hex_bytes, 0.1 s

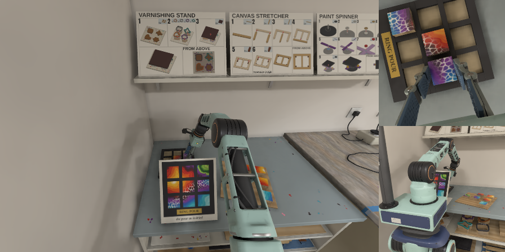R -13 653 703, -35 93 4, -8 -7 99, 51. Base. Camera 1585, 0 52 85, 100 0 0

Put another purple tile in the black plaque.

7FE7FE806800800800B3D800800800
